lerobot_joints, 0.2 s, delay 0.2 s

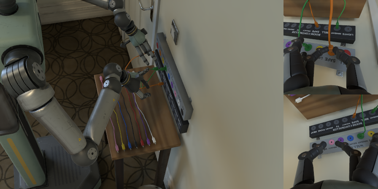R joints 24 32 -52 119 -23 -82 2, 540 -91 272, 67 -1 -74, 13 99 11, 23, tips 0 -21 145, 23 102 129, 0 19 146, -23 101 131. L joints 38 44 -52 101 -48 -39 9, 621 167 239, 55 -25 -80, 18 97 -17, 7, tips 0 13 145, 23 -77 145, 0 -11 146, -23 -78 145. Torso joints 915. Base. Camera 241 -971 1551, 17 55 -82, 97 -24 4
{"right_j1.pos": 23.9, "right_j2.pos": 32.2, "right_j3.pos": -52.4, "right_j4.pos": 119.3, "right_j5.pos": -23.4, "right_j6.pos": -82.5, "right_j7.pos": 1.7, "right_grip.pos": 18, "right_thumb_x.pos": 0.0, "right_thumb_y.pos": -20.8, "right_thumb_z.pos": 144.6, "right_index_x.pos": 23.0, "right_index_y.pos": 102.5, "right_index_z.pos": 129.1, "right_middle_x.pos": 0.0, "right_middle_y.pos": 19.5, "right_middle_z.pos": 146.4, "right_ring_x.pos": -23.0, "right_ring_y.pos": 100.7, "right_ring_z.pos": 130.9, "left_j1.pos": 38.1, "left_j2.pos": 44.3, "left_j3.pos": -51.7, "left_j4.pos": 101.1, "left_j5.pos": -47.8, "left_j6.pos": -39.2, "left_j7.pos": 9.4, "left_grip.pos": 6, "left_thumb_x.pos": 0.0, "left_thumb_y.pos": 13.4, "left_thumb_z.pos": 144.9, "left_index_x.pos": 23.0, "left_index_y.pos": -76.9, "left_index_z.pos": 145.2, "left_middle_x.pos": 0.0, "left_middle_y.pos": -11.4, "left_middle_z.pos": 145.9, "left_ring_x.pos": -23.0, "left_ring_y.pos": -77.9, "left_ring_z.pos": 145.1, "t1.pos": 914.5, "forward.pos": 0.0, "left.pos": 0.0, "turn_left.pos": 0.0}

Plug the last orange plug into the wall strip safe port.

{"right_j1.pos": 23.9, "right_j2.pos": 32.2, "right_j3.pos": -52.4, "right_j4.pos": 119.4, "right_j5.pos": -23.4, "right_j6.pos": -82.4, "right_j7.pos": 1.7, "right_grip.pos": 18, "right_thumb_x.pos": 0.0, "right_thumb_y.pos": -21.1, "right_thumb_z.pos": 144.6, "right_index_x.pos": 23.0, "right_index_y.pos": 102.4, "right_index_z.pos": 129.5, "right_middle_x.pos": 0.0, "right_middle_y.pos": 19.5, "right_middle_z.pos": 146.2, "right_ring_x.pos": -23.0, "right_ring_y.pos": 103.8, "right_ring_z.pos": 127.8, "left_j1.pos": 37.9, "left_j2.pos": 43.2, "left_j3.pos": -52.5, "left_j4.pos": 99.3, "left_j5.pos": -45.3, "left_j6.pos": -39.3, "left_j7.pos": 7.1, "left_grip.pos": 0, "left_thumb_x.pos": 0.0, "left_thumb_y.pos": -2.8, "left_thumb_z.pos": 137.9, "left_index_x.pos": 23.0, "left_index_y.pos": -76.9, "left_index_z.pos": 146.2, "left_middle_x.pos": 0.0, "left_middle_y.pos": 12.6, "left_middle_z.pos": 132.9, "left_ring_x.pos": -23.0, "left_ring_y.pos": -77.2, "left_ring_z.pos": 145.0, "t1.pos": 914.6, "forward.pos": 0.1, "left.pos": 0.0, "turn_left.pos": 0.0}
